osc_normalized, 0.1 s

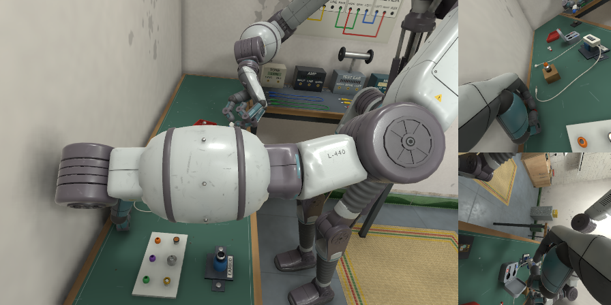R 449 -26 103, 69 35 -63, -51 86 -8, 2, tips 24 39 134, 27 68 136, 9 54 84. L 748 199 0, 0 -4 -100, -4 100 -4, 0, tips 24 -44 133, 28 -69 135, 8 -53 89. Camera 668 675 489, -25 -80 -55, -97 24 9

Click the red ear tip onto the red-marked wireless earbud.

[0.000, 0.000, 0.000, 0.000, 0.000, 0.000, 0.99, 0.000, 0.000, 0.000, 0.000, 0.000, 0.000, 0.000, 0.000, 0.000, 0.000, 0.000, 0.000, 0.000, 0.000, 0.000, 1.00, 0.000, 0.000, 0.000, 0.000, 0.000, 0.000, 0.000, 0.002, -0.006]
